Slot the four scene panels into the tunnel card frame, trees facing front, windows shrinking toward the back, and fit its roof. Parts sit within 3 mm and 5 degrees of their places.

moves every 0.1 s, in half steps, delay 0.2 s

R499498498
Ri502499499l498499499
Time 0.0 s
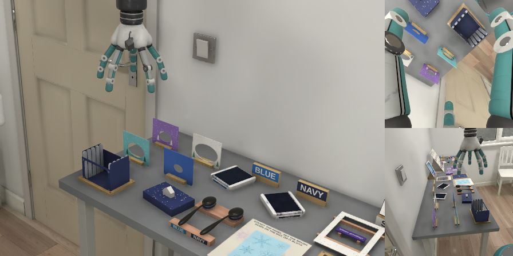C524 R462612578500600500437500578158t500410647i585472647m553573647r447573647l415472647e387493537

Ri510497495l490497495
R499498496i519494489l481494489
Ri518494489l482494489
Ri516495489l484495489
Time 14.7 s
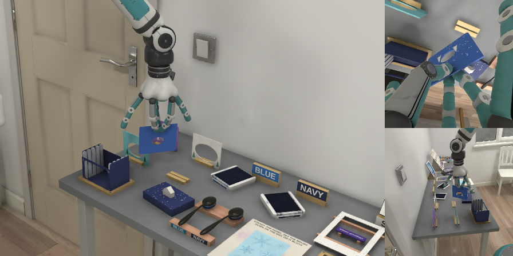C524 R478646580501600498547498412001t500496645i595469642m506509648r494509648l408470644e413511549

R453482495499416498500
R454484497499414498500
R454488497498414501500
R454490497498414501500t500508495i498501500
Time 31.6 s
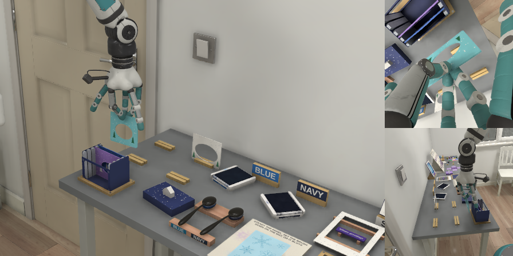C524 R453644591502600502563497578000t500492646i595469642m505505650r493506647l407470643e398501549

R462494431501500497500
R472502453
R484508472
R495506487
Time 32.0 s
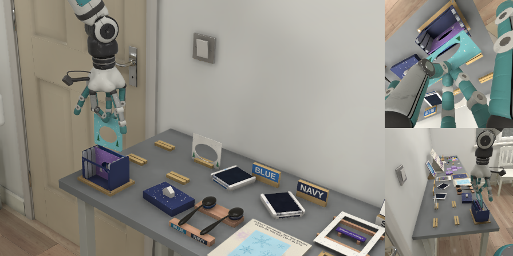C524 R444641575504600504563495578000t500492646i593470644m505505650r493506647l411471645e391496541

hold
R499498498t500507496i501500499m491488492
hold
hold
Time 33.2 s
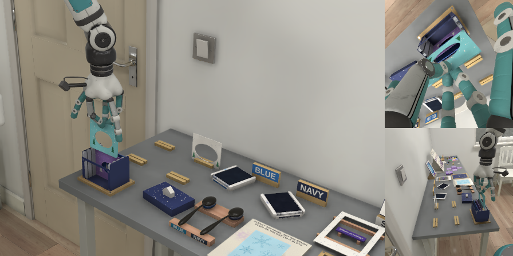C524 R444644574500599510564492576000t500492646i591470645m505505650r493506647l411471645e394497541

R499510496
R499514496
R496520495
R495524493
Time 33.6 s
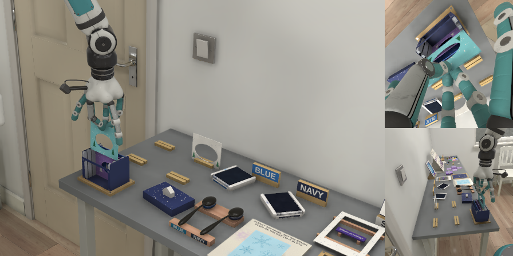C524 R444646574499599511564492576000t500492646i591470645m505505650r493506647l411471645e397498542

R494532491
R494538491
R496542495
R499544496t500505497m493490494r506495496
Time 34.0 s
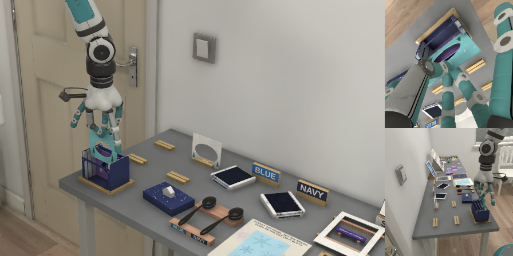C524 R443653573499599511564492576000t500492646i591470645m505505650r493506647l411471645e402501544

R499538498t500502499m498497498r502498499
R499528498t500499500m500500499r500501500
R499518498m501502499
R499512496m501502498r499501499
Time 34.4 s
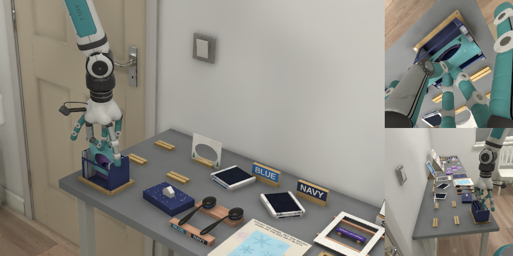C524 R443662573499599511564492576002t500491646i591470645m506506650r493507647l411471645e408507547

R499504498t500499499
Rt500497500i503499499m501503499r498502500l497499499
Rt500493500i509497495m504506499r498504500l490497495
Ri514496491m503505499r499504500l487496493
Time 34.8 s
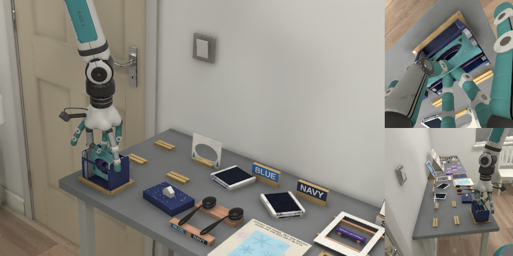C524 R443664573499599511564492576005t500490646i591470645m507508648r492508647l411471645e410508548

Rt500498500i512496491m502503499l487496492
Rm500501500r500502500l488496492
R499496498i504499497l490497492
R501486497i505499496l493498494
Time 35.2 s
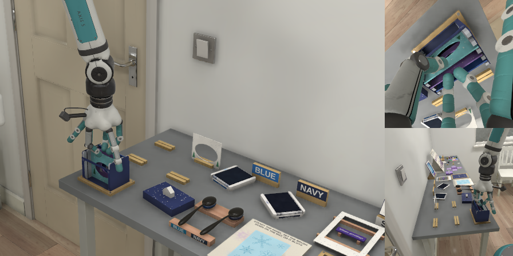C524 R443664573499599511564492576015t500484646i605466637m510512647r491512647l397467637e409508548

R507476501l497499497
R536478516i504499497
R567488531498500501500i504498497
R587496540i504498496l496499496
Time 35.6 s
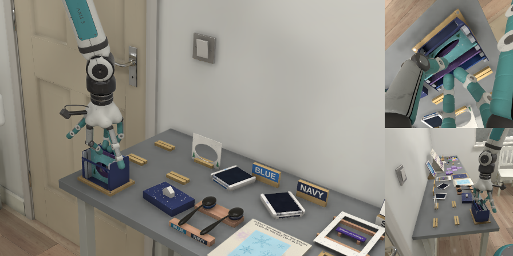C524 R443662573499599511564492576015t500485646i607466635m510512647r491512647l391465633e408506547

R593496544497500499500i504499496
R595496544496498500500i503499497
R593496543496498500500i504499497l498499498
R593496543497500497500
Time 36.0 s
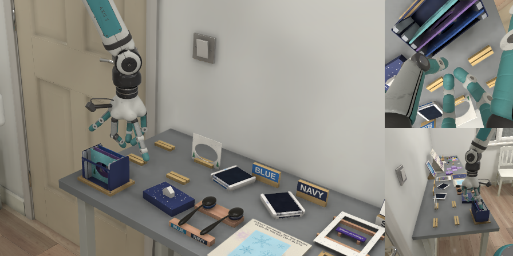C524 R461660582499600509564493576015t500485646i610464632m509512647r491512647l390465632e414512550

R593498543497500497500i502499498
R593498544496498500500l496499496
R593500544496498500500
R595500544497500497500
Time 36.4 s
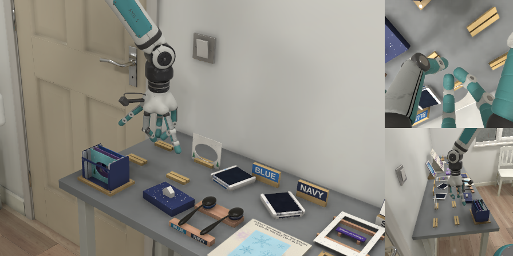C524 R482660592499600506564496577015t500485646i613463629m509512647r491512647l390465632e422522555

R593500543497500497500
R587502538l496498496
R579504535497500499500
R558502526
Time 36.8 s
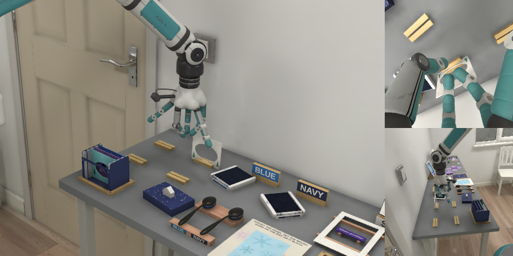C524 R503660601499600502563499578015t500485646i613463629m509512647r491512647l390465632e430538560

R537500517499498496500l499500499
R518498508
hold
hold
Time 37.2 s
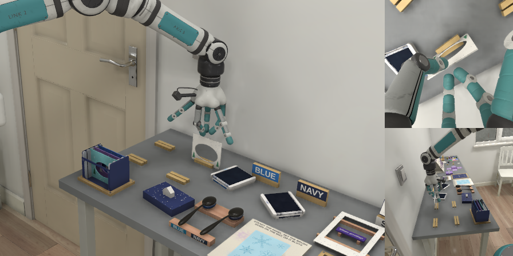C524 R516661607499600500563501578015t500485646i613463629m509512647r491512647l387463629e436555563

Rl498499498
hold
R499502498
R499512498
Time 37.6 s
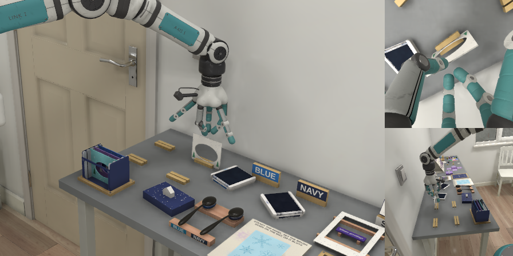C524 R517662608500600500562500578015t500485646i613463629m509512647r491512647l388464630e436555563

R497520499
R498522501
R498520501t500502501m497497500r502497500
R499514498t500504501m496495500r503496500
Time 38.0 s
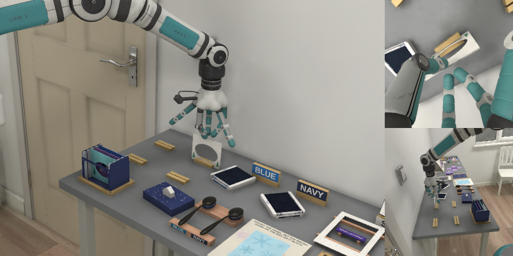C524 R517665608500600500562500578015t500485646i613463629m509512647r491512647l387463629e436557564

R499508496t500505500r503496500
Rt500506499m496494499r504495499
Rt500506499m495494501r504495499
Rt500505500r505495502
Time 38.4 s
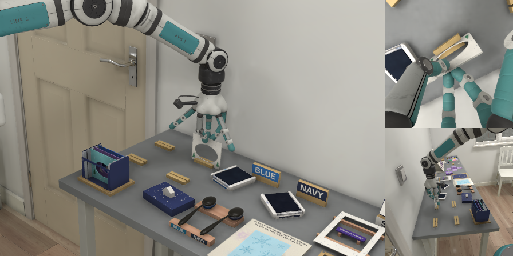C524 R517668608500600500562500578005t500490647i613463629m507508648r493508647l387463629e437560564

Rt500501499m496497497r505495501
Rt500504496i498501502m494494493r504496494l502501502
Rt500508494i495502505m492491491r507493491l505502504
Rt500510494i493502506m492491492r507493491l507502506
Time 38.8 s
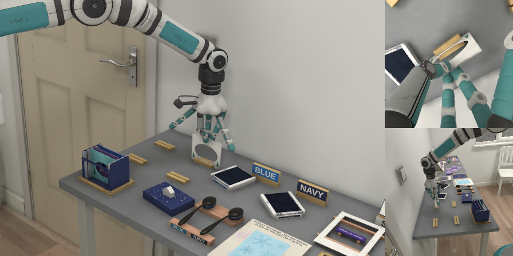C524 R517668608500600500562500578002t500491647i613463629m506506649r494506650l387463629e437560564

Ri493502506r507493493l506502505
R497496499i494502505l506502505
Ri494502505l506502505
R497498499i495502504l506502504
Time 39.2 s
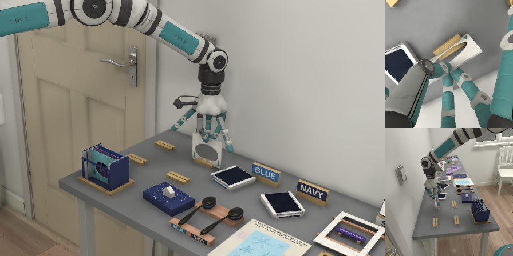C524 R517668608500600500562500578001t500493646i606465635m505506648r493507647l394466635e437560564

Rl506502504
hold
R499496498t500508496i499500501l505502503
R499486498
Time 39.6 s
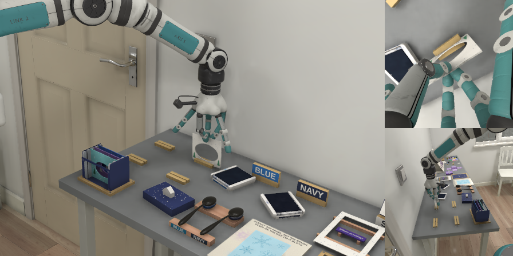C524 R517668608500600500562500578001t500493646i601467639m505506648r493507647l401468640e436560564

R497470497
R480448489l503501502
R462432481
R442432469
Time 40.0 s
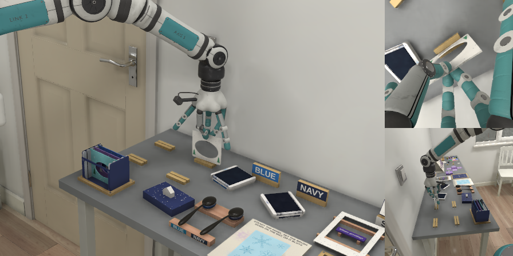C524 R516664608500600500562500578001t500493646i600467640m506506648r493507647l405470643e436557564

R427442463502500499500
R418452457l500500499
R413462455
R409470455501500502500l501500500
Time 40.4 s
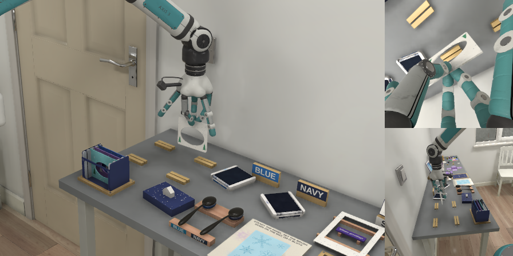C524 R503650601502600501562498578001t500493646i600467640m506506648r493507647l407470644e429535560

R408474453l503501501
R407476451502500499500
R405480452
R405486452
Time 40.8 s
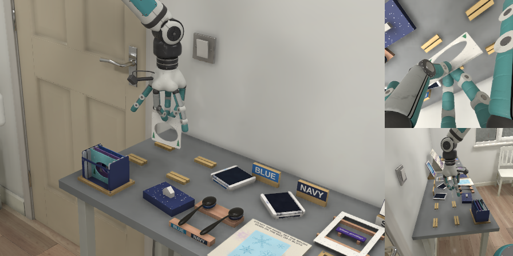C524 R483644592502600502563497578001t500493646i600467640m506506648r493507647l409471644e417516554

R405490452500500500500
R405492452
R407492451
R410496454502500499500
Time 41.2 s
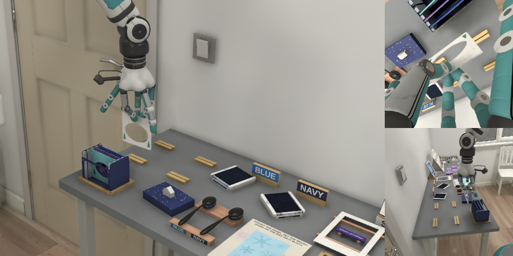C524 R462641581503600503563496578001t500493646i600467640m506506648r493507647l411471645e404503547

R416500456
R436504465
R461508479
R483506490
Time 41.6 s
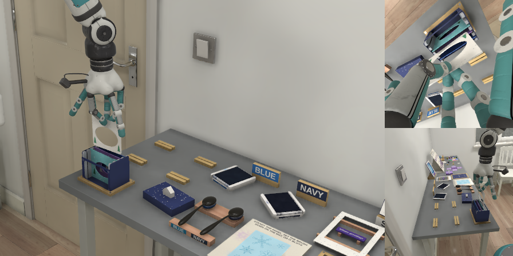C524 R443641572504600504562494578001t500493646i600467640m506506648r493507647l411471645e391496540

R494502496
hold
hold
hold
hold
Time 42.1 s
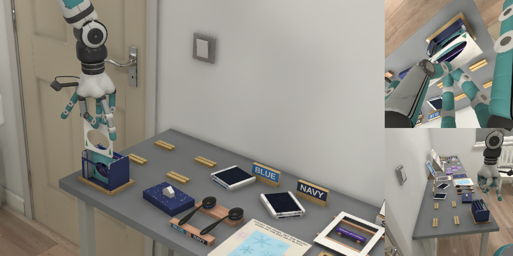C524 R440642570504600504562495578001t500493646i600467640m506506648r493507647l411471645e389495539

hold
R501500497
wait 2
R500502496504502500500
R500506496508504503500
R500508496508504503500
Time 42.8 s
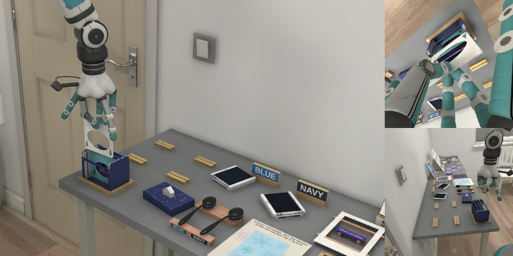C524 R440642570503600504562495578001t500493646i600467640m506506648r493507647l411471645e390495539

R501508497
R501508497503500501500
R499510498
R499512498
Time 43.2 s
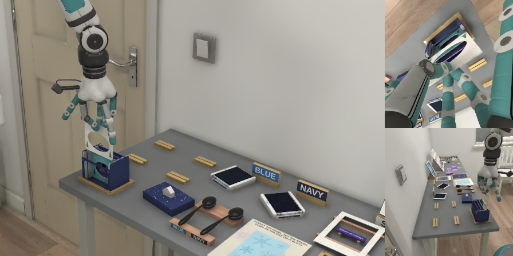C524 R440644570502600508564492576001t500493646i600467640m506506648r493507647l411471645e392495539

R499514498
R499518498t500507496m492490492
R499522498
R499530496
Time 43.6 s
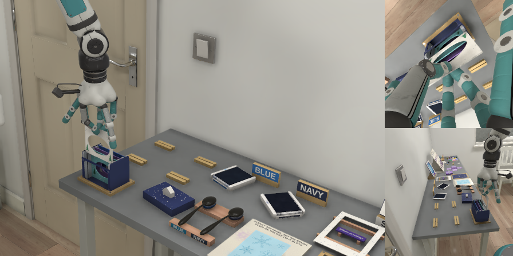C524 R440648570501600509564492576001t500493646i600467640m506506648r493507647l411471645e395497541

R499540496
R499544498
R499542498t500505497m494492495r505494496
R499536498t500502499m498497499r502498499
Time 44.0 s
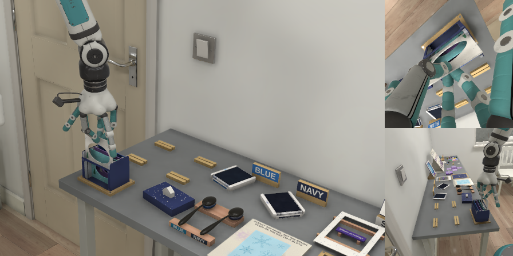C524 R440654570501600509564492576001t500493646i600467640m506506647r493507647l411471645e400500543

R499528498t500499500m500501500r500501500
R499518498
R499510498m500500499r500500499
R499504496t500499499m500500499r500501499
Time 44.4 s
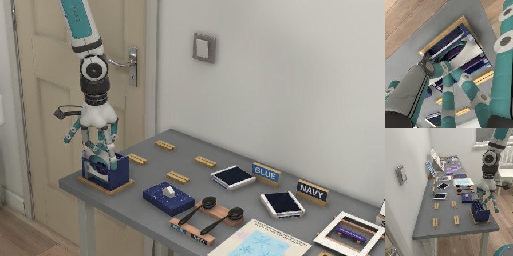C524 R440663570501600509564492576003t500492646i600467640m506507648r493508648l411471645e407505547

Rt500497499m502502499r498502499
Rt500493500i504499497m504505499r497504500l492497496
Ri507498495m503505500r498504500l487496493
Rt500497501i510497492m501504500r500503500l487496492
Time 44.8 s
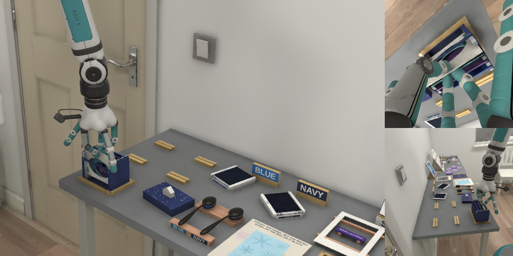C524 R440664570502600509564492576006t500490646i600467640m507508647r492509647l411471645e408506548

Ri507498494l487496491
Ri506498495l489496492
R499496498t500498500i504499496m501502500r499502500l492497493
R501484497t500494500i503499497m503504500r497504500l495498496
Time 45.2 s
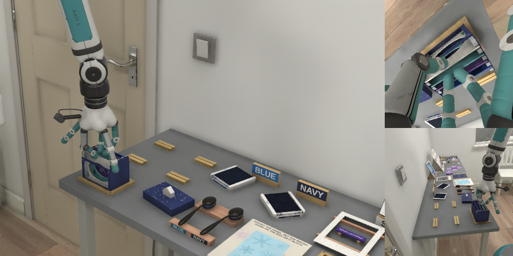C524 R440664570501600509564492576015t500485646i608465633m509513647r491512647l396467637e408506547

R510472494r497504500
R545474482499502498500
R576482469497502497500
R595488462493504494500
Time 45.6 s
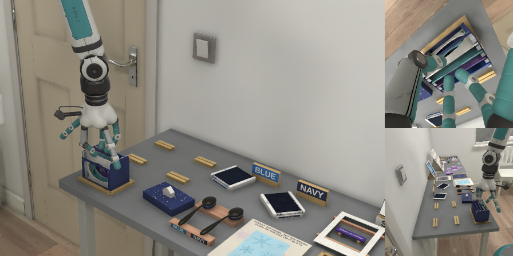C524 R442660569502600509564492576024t500479646i612464630m511516647r489516647l387463629e407504545

R598490460491508493500
R600492460488508492500
R598496460488508492500
R596502461488508492500
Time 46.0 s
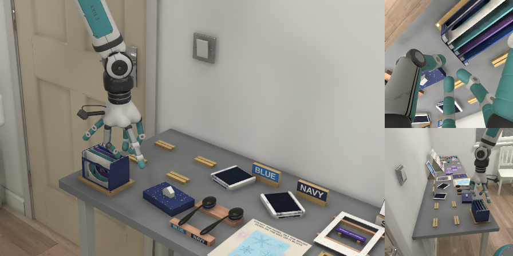C524 R461658562505600505567493574026t500479646i612464629m512517647r488517647l387463629e411507542

R591512463488506492500
R571540472491506493500
R548562481491506493500
R524556490493504494500
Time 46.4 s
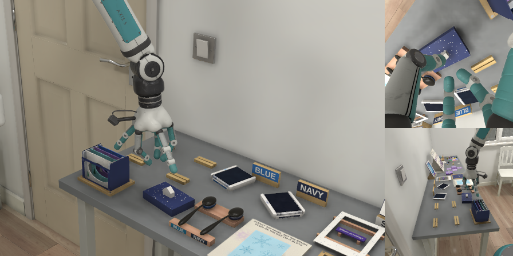C524 R482659553510599495570496571026t500479646i612464629m512517647r488517647l387463629e420513540

R507536497496502495500
R500516500
hold
hold
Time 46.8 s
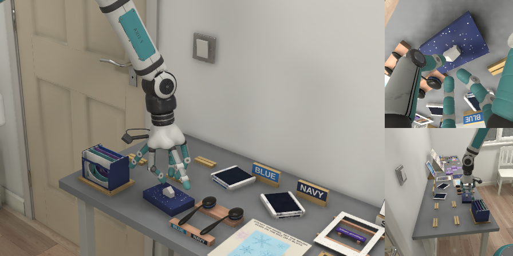C524 R490671551513599490573497569026t500479646i612464629m512517647r488517647l387463629e428523542

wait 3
R497498499
hold
hold
R497512499
R497526499
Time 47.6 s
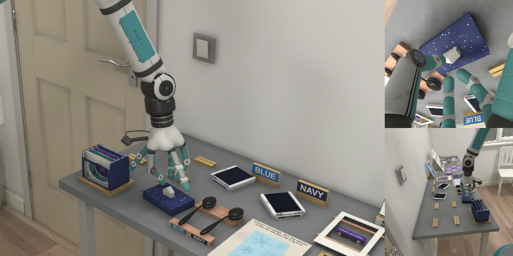C524 R489671551514598490573497569026t500479646i612464629m512517647r488517647l387463629e428523542

R497534499
R499534498t500502500m499498500r501498500
R499526498t500505500m497495500r503496500
R497516499r503496500
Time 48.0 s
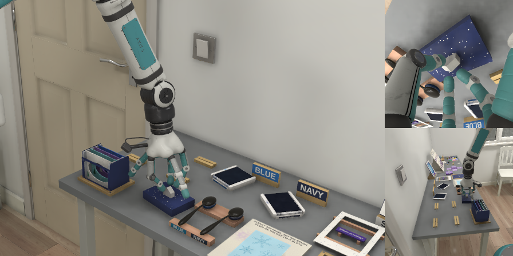C524 R489678551514599490573497569025t500479646i612464629m512517647r488517647l387463629e432528543

Rt500505500m496495500r503496500
R497500499t500505500m496495499r503495500
R499498498t500503500m496495499r503495500
Rt500502499m499497499r501498499
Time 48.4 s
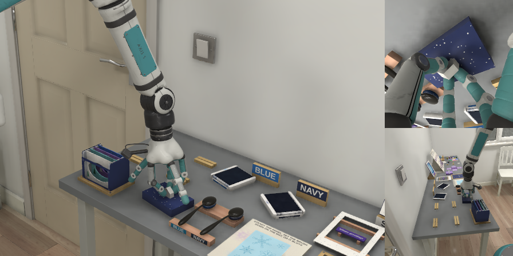C524 R489681551514598490573497569014t500485647i612464629m508512648r491512647l387463629e433530543

Rt500507496i498500502m497494496r503496496l502501501
Rt500512493i494502505m494491494r505492494l505502504
Rt500514491m493489492r507490493l506502505
R497486499t500513492i494502505r506491494l506502505
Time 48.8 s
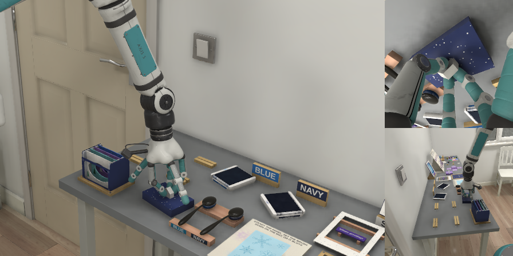C524 R489681551514599490573497569012t500485647i611464631m507511647r492511646l390464631e433530543

R497468499i494502505l506502505
R497442499t500513493i494502505r506491494l506502504
R494422502i494502504l506502504
R489406504498498501500i494502504l506502504
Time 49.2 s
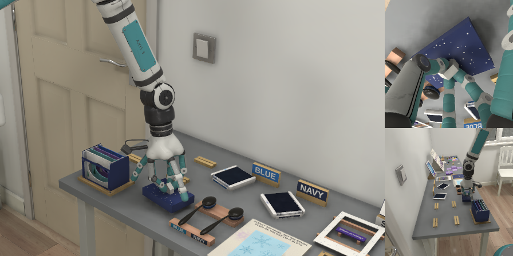C524 R489676551514598490573497569011t500486646i604466637m507511647r493511646l396466636e431528543

R481402507498496501500i494502504l507502504
R473402513499496503500i494502504r505490494l507502504
R466404518499496503500i496501502l507502504
R459408521500496500500
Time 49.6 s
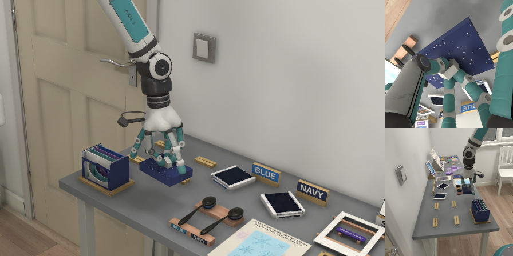C524 R485653553514598489571498570011t500486646i596469642m507510647r493511646l405469642e417511540

R451414524500496500500m495489493l504501502
R441424530499496503500i498501501
R432436536499496503500
R423454540499496503500i497501501m495489494
